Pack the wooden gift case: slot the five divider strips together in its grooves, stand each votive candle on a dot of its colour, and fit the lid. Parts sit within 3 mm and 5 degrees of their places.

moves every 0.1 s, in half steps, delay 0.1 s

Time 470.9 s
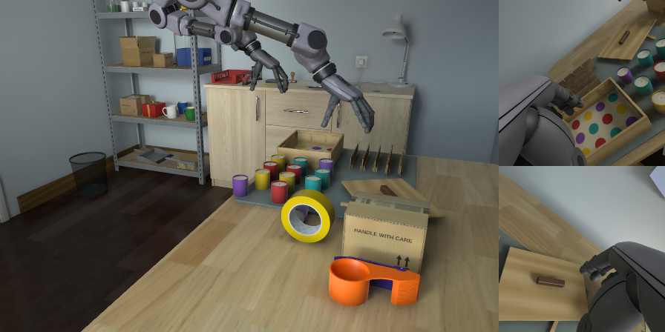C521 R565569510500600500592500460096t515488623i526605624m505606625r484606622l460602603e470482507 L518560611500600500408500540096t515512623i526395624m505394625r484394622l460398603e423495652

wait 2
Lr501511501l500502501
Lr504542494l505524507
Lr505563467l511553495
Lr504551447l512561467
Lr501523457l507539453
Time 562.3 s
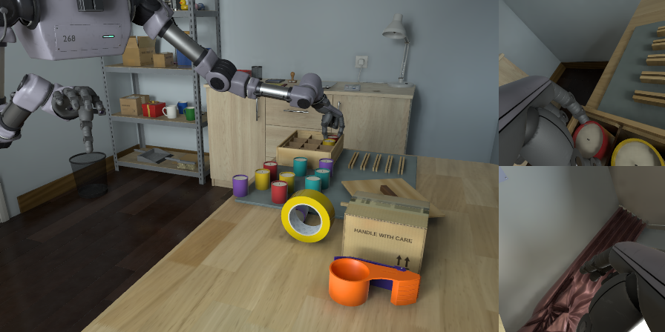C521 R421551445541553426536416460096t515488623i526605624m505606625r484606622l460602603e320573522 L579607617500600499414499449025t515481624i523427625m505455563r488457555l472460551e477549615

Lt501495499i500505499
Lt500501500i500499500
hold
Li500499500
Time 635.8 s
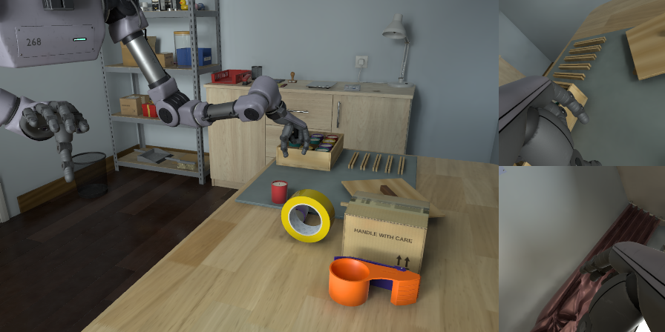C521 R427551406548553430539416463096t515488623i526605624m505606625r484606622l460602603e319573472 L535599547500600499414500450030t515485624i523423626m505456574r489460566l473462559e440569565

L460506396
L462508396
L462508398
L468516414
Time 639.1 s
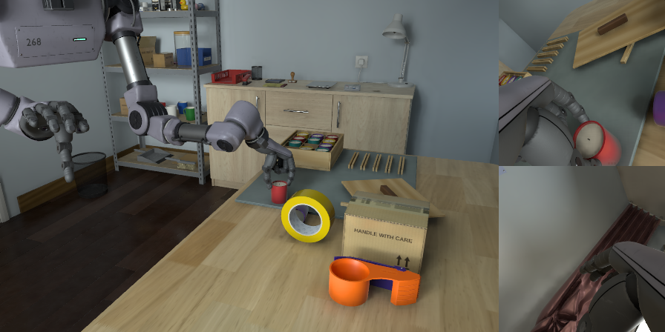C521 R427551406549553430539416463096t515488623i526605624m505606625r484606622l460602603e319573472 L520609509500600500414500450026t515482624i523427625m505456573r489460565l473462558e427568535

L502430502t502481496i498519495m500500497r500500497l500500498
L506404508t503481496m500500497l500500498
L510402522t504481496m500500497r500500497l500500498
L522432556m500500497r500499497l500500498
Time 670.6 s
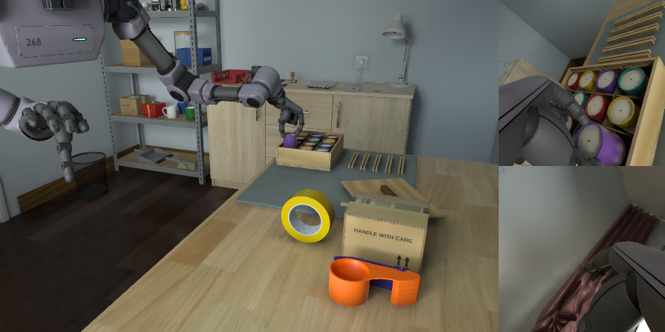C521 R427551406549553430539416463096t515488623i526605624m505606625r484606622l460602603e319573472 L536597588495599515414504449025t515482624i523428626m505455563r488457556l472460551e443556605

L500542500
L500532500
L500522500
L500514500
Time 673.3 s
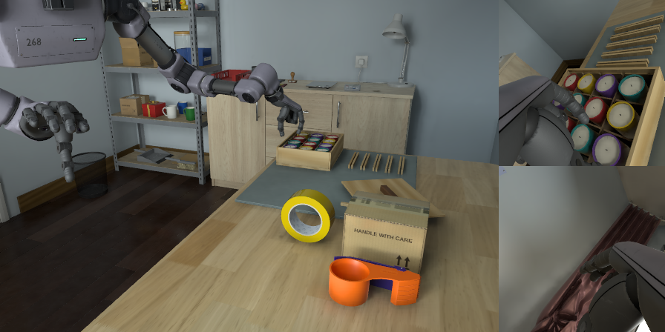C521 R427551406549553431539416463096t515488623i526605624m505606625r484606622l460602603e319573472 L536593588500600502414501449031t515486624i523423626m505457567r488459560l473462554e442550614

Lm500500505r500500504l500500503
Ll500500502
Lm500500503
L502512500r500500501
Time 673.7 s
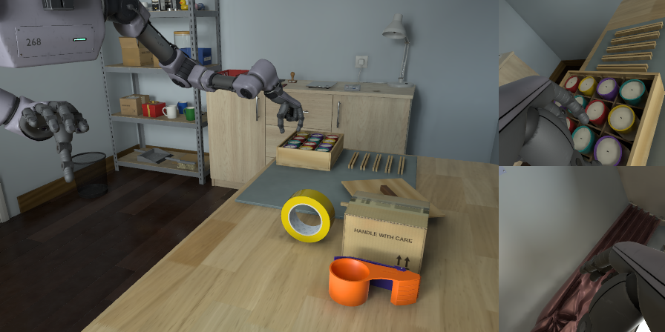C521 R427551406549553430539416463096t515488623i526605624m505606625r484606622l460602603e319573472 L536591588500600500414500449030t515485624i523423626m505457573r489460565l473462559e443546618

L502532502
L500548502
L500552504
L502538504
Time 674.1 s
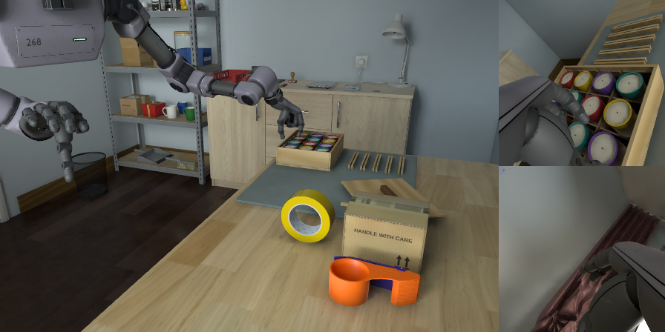C521 R427551406549553430539416463096t515488623i526605624m505606625r484606622l460602603e319573472 L536597588500600500414500449030t515485624i523423626m505457574r489460566l473462559e442549615

L502520502
hold
hold
hold
L500506500t500501500i500498500
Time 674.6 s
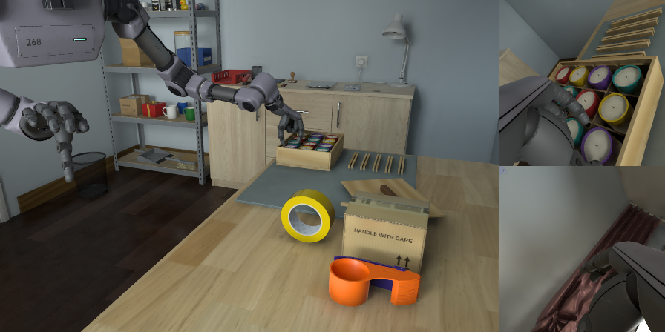C521 R427551406549553430539416463096t515488623i526605624m505606625r484606622l460602603e319573472 L537602589500600500414500449030t515485624i523423626m505457574r489460566l473462559e440552612

L500510502
L500510500
L500504500
hold
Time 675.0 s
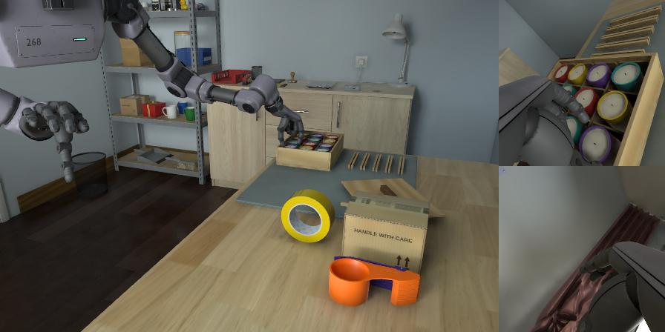C521 R427551406549553430539416463096t515488623i526605624m505606625r484606622l460602603e319573472 L537604589500600500414500449031t515485624i523422626m505457574r489460566l473462559e440553612

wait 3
L500504500
L500508500
L500510500
L500510500
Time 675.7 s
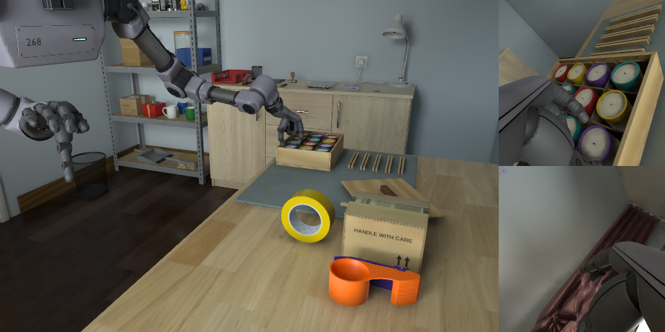C521 R427551406549553430539416463096t515488623i526605624m505606625r484606622l460602603e319573472 L537604589500600500414500449031t515486624i523422626m505457574r489460566l473462559e440554611

L500510500
L500510500
hold
hold
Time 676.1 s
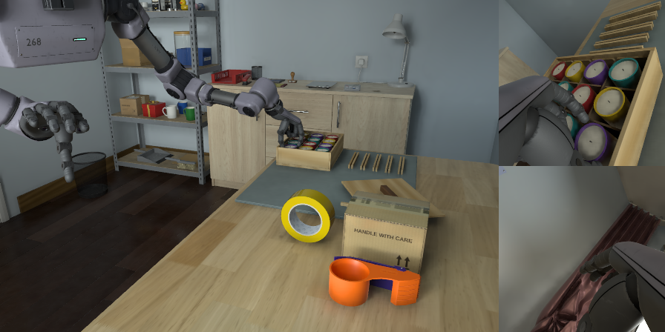C521 R427551406549553430539416463096t515488623i526605624m505606625r484606622l460602603e319573472 L537606589500600500414500449031t515486624i523422626m505457574r489460566l473462559e439555610

hold
Lt500496501i500504500
Lt500495501i500505500
Lt500495500i500505500
Lt500498499i500503499
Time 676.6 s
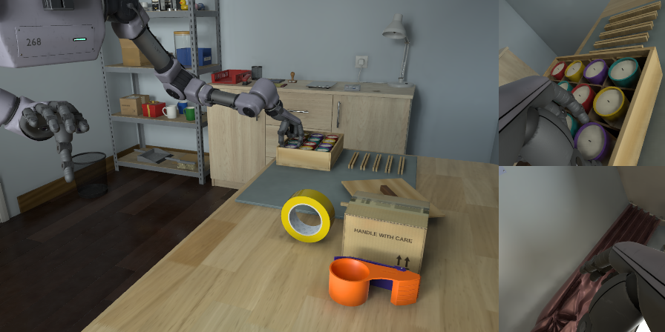C521 R427551406549553430539416463096t515488623i526605624m505606625r484606622l460602603e319573472 L537606589500600500414500449029t515484625i523423626m505457574r489460566l473462559e439555610

Lt500493499i499507499m500500498r500500499l500500499
Lt500492499i499509499m500500497r500500497l500500498
L500498500t501490498i499510498m500500497
L500494500t501488498i499512497m500500497r500500497l500500498
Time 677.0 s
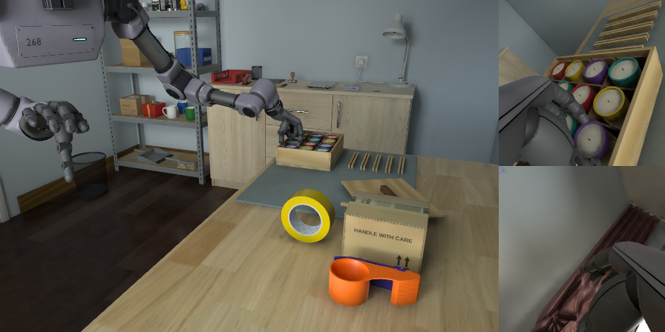C521 R427551406549553430539416463096t515488623i526605624m505606625r484606622l460602603e319573472 L537606589500600500414500449025t515481624i523425626m505457573r489460565l473462558e439555610

L500492500t502487498i499514497m500500497r500500497l500500498
Lt502485498i499514497m500500497l500500498
Lt503484497i499515497m500500497r500500497l500500498
hold
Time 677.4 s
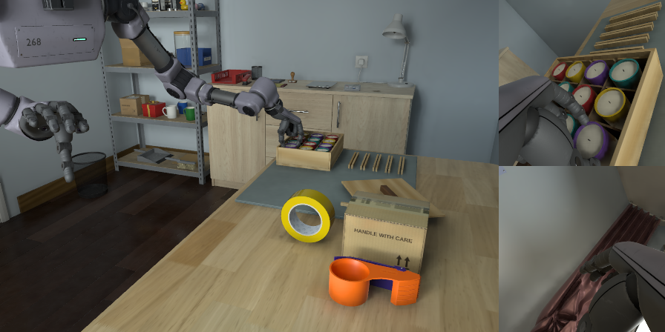C521 R427551406549553430539416463096t515488623i526605624m505606625r484606622l460602603e319573472 L537606589500600500414500449025t514481624i523427625m505457569r489459561l473462556e439554610

Lt503482496i499517496m500500497r500499497l500499498
Lt503481496i499519495m500500497l500499498
hold
L502498500m500499498r500499498l500499498
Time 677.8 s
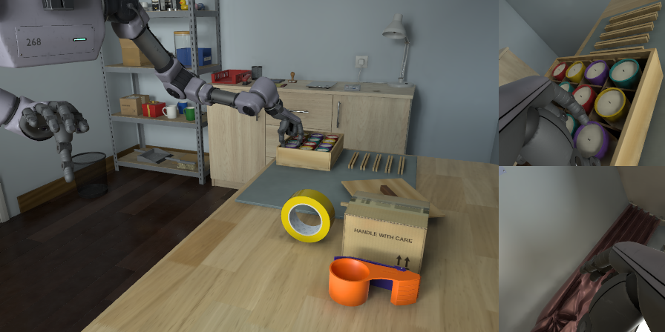C521 R427551406549553430539416463096t515488623i526605624m505606625r484606622l460602603e319573472 L537606589500600500414500449024t514480624i523426625m505457565r488459558l473461553e439554610

hold
hold
L500498500
hold
hold
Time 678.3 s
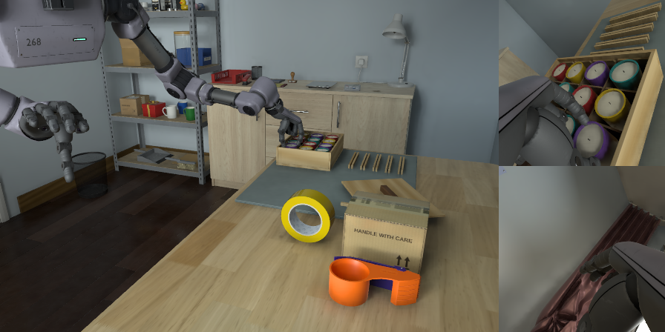C521 R427551406549553430539416463096t515488623i526605624m505606625r484606622l460602603e319573472 L537605589500600500414500449024t514480624i523426625m505456564r488458556l472460551e440554610

L494500498
L490500496
L490502496
L496504500
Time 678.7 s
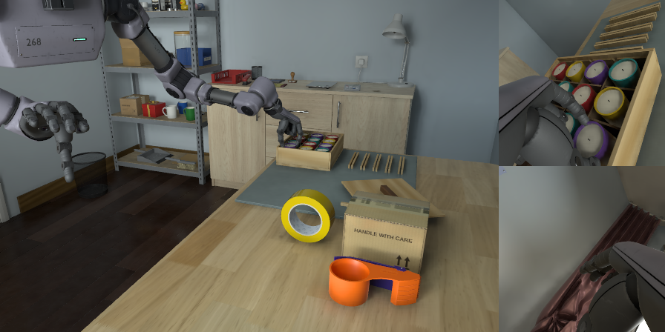C521 R427551406549553430539416463096t515488623i526605624m505606625r484606622l460602603e319573472 L536605588500600500414500449024t514480624i523426625m505456564r488458556l472460551e439554611

L500504500
hold
hold
hold
hold
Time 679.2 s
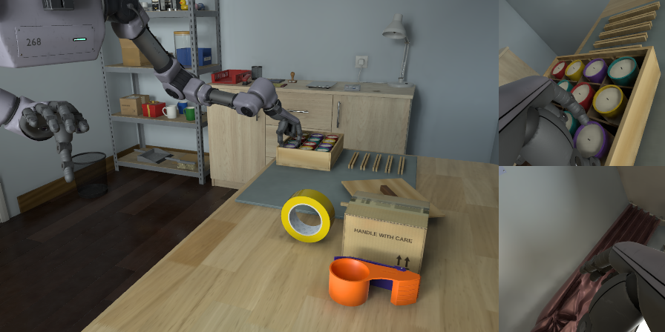C521 R427551406549553430539416463096t515488623i526605624m505606625r484606622l460602603e319573472 L535606588500600500414500449024t514480624i523426625m505456564r488458556l472460551e439555611

hold
L498502500
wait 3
L500498502
L502496502
L502498502
L500502502
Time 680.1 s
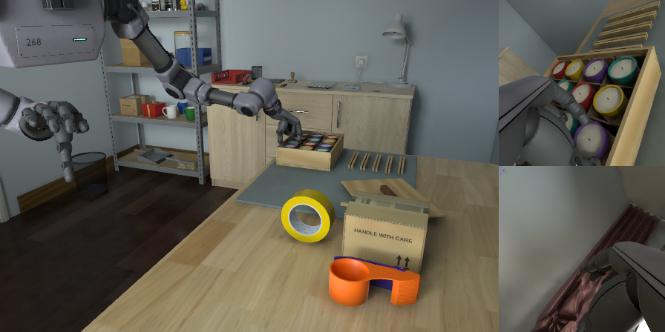C521 R427551406549553430539416463096t515488623i526605624m505606625r484606622l460602603e319573472 L535606588500600500414500449024t514480624i523426625m505456564r488458556l472460551e439554611

Lt504481496m500499499r500499500l500499499
L500502500
hold
hold
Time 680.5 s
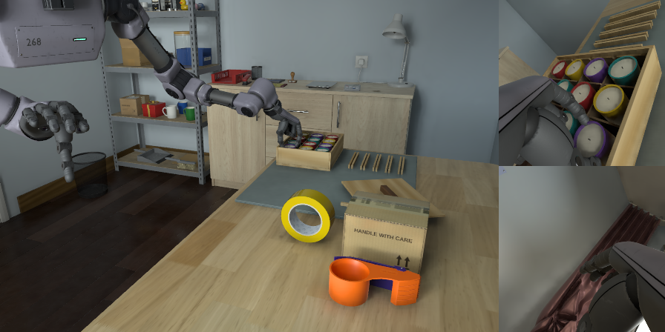C521 R427551406549553430539416463096t515488623i526605624m505606625r484606622l460602603e319573472 L535606589500600500414500449025t515480624i523426625m505455563r488457556l472460551e439555611

Lt503486498i499515497
Lt501495499i500505499
Lt500501500i500499500
hold
Lt500501500
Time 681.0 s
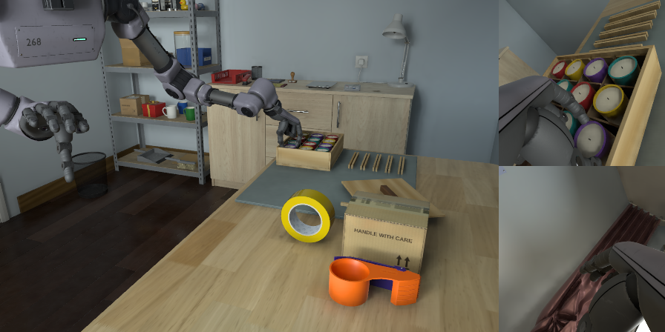C521 R427551406549553430539416463096t515488623i526605624m505606625r484606622l460602603e319573472 L536606589500600500414500449026t516481624i523426625m505455563r488457556l472460550e439555611

Lt500501500i500500499
L500498500t499502500i500499500
L500488500t499503500
L500474500
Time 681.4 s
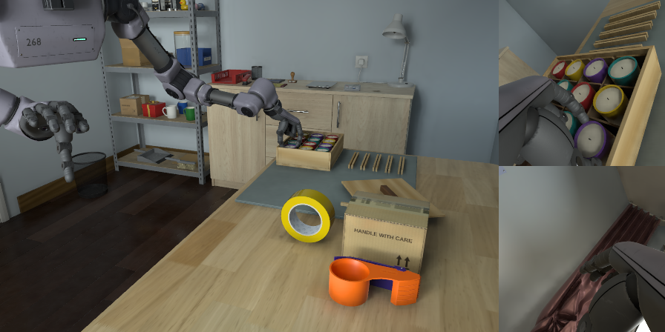C521 R427551406549553430539416463096t515488623i526605624m505606625r484606622l460602603e319573472 L536606588500600500414500449029t516483624i523423625m505455563r488457556l472460550e439555611

L500458500m500501502r500501502l500501502
L500444500m500502506r500502506l501502505
L500440500m500502507r500503507l501502506
L500448500m500501507r500502506l500502505
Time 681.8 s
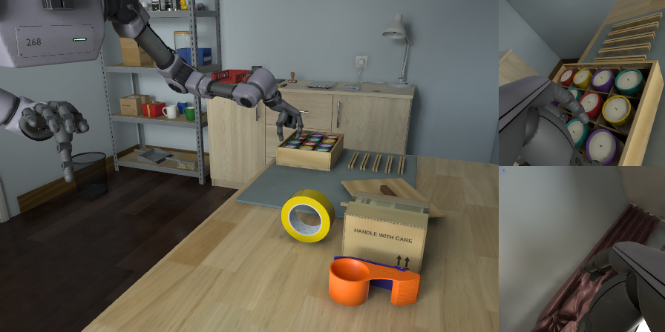C521 R427551406549553431539416463096t515488623i526605624m505606625r484606622l460602603e319573472 L535597588500600500414500449030t515485624i523423626m505456566r488459560l473461554e440550615

L500470500t500499500m500500506r500501504l500501504
L500488500r500500503
Ll500500502
hold
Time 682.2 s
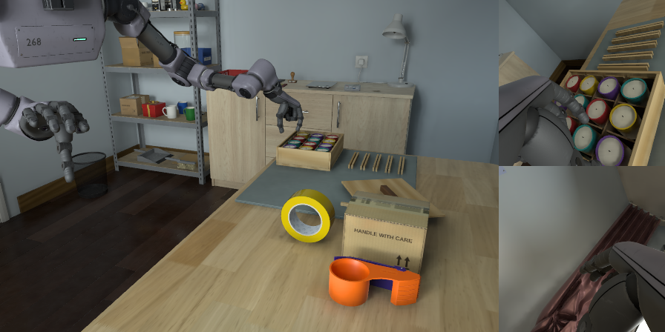C521 R427551406549553431539416463096t515488623i526605624m505606625r484606622l460602603e319573472 L535591588500600500414500449029t515484624i523423626m505457573r489460565l473463558e443545619

hold
Lt500503501i500496501m500500505
Lt500512502i501489502m500498521
Lt500521500i502479500m500478542
Lt500523498i502479499m500445545
Lt500517497m500446529
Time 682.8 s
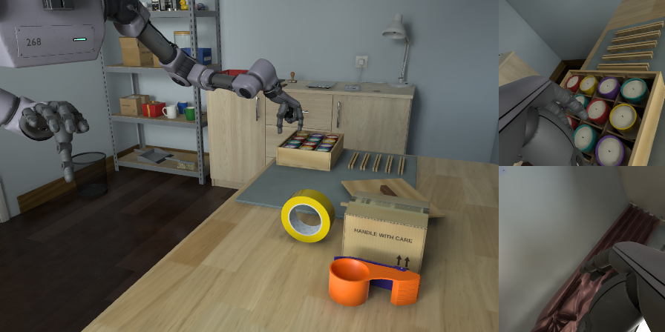C521 R427551406549553430539416463096t515488623i526605624m505606625r484606622l460602603e319573472 L536591588500600500414500449048t515495626i524411627m505454597r489460566l473462559e443545619

Li501491498m500459509
Lm500482500
hold
B501501500
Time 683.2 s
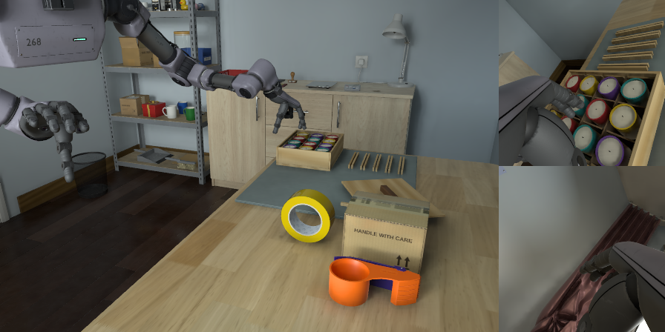C521 R427551406549553430539416463096t515488623i526605624m505606625r484606622l460602603e319573472 L536591588500600500414500449096t515512623i526396625m505399626r489460566l473462559e443545619

B507504500
L500500500 B519510500
B534517500
B546522501
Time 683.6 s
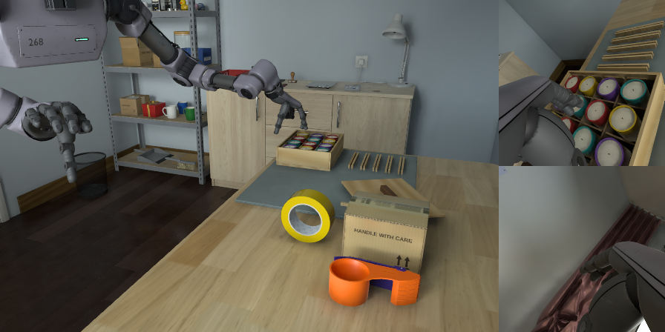C521 R429551406548553431540416463096t515488623i526605624m505606625r484606622l460602603e323573472 L537592588500600500414500449096t515512623i526394624m505394626r489460566l473462559e446545619

B552525501
B554527501
B552526501
B546522501
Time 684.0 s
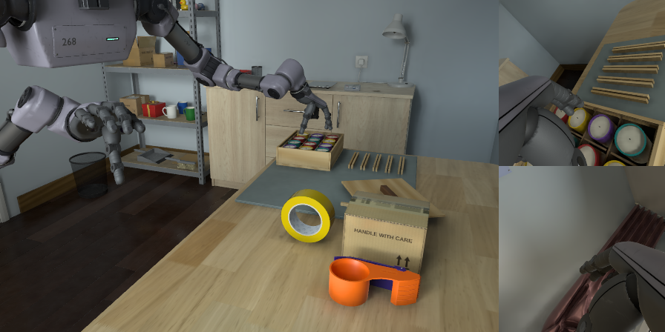C521 R453551402549553431539416463096t515488623i526605624m505606625r484606622l460602603e345573468 L561591585500600500414500449096t515512623i526394624m505394626r489460566l473462559e468545616

B535517500
B521510500
hold
hold
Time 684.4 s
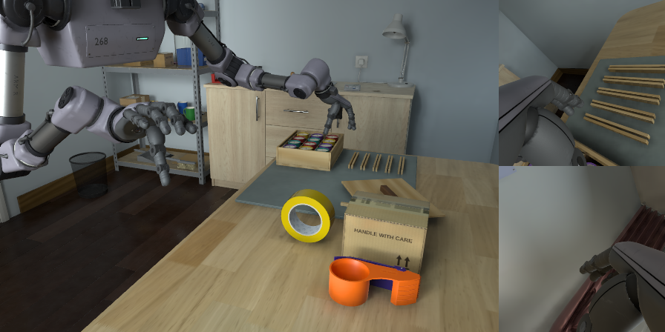C521 R471551399549553431539416463096t515488623i526605624m505606625r484606622l460602603e362573465 L578591582500600500414500449096t515512623i526394624m505394626r489460566l473462559e485545613

hold
hold
hold
hold
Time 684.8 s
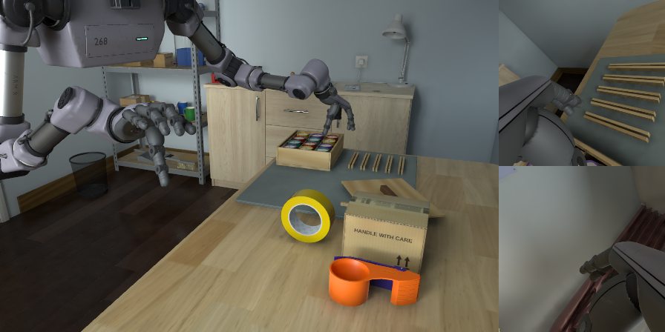C521 R470551399549553431540416463096t515488623i526605624m505606625r484606622l460602603e362573465 L577592583500600500414500449096t515512623i526394624m505394626r489460566l473462559e485545613

hold
hold
hold
L508504468500506500500t500498501i500503501m500502500
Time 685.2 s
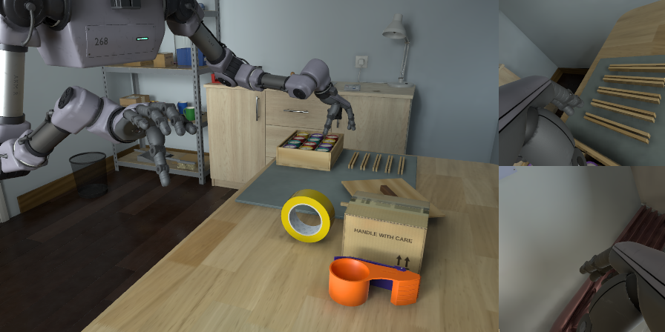C521 R470551399549553431540416463096t515488623i526605624m505606625r484606622l460602603e362573465 L577591583500600500414500449096t515512623i526394624m505394626r489460566l473462559e485545613

L516508436500512500500t500494501i499506501m500506499
L524514404500516500500t500491501i499509501m500509500
L528514394500518500500t500489501i499510500m500510500
L528514388500518500500t500489501i499510500m500511500
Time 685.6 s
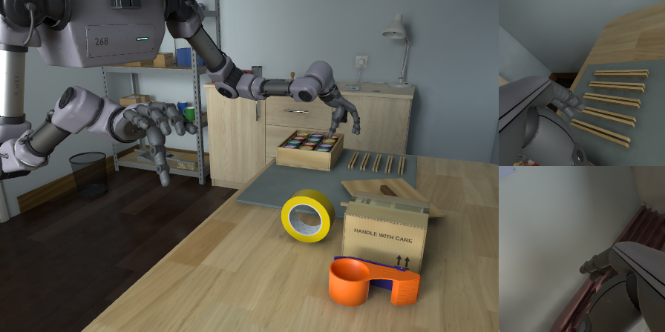C521 R470551399549553431539416463096t515488623i526605624m505606625r484606622l460602603e362573465 L580592574500600500411500453096t515509624i525399626m505398625r489460566l473462559e486555600

L528514390500518500500i499510500m500511500
L528514390500518498500i499510500m500511500
L528514390500518498500t500498498i499510500m500511500
L526514392500518500500t500495499i499511500m500511500
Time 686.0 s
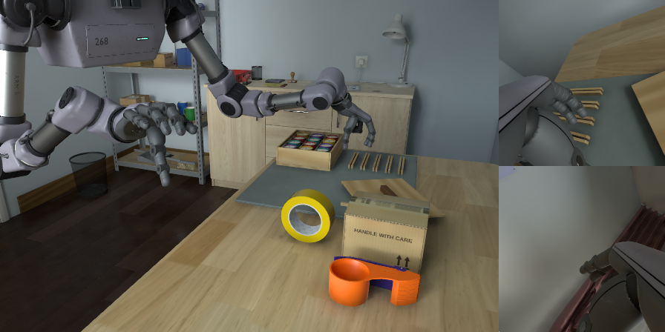C521 R470551399549553430539416463096t515488623i526605624m505606625r484606622l460602603e362573466 L585595552499600500406499465069t515496626i524412626m505412625r489460566l473462559e489564573

L528516390500520500500t500492500i499511500m500511500
L528514390500520498500t500490500i499511500m500511500
L528516390500518498500t500489500i499505500m500505500
L526520394498518500500t500490500i500504500m500504500
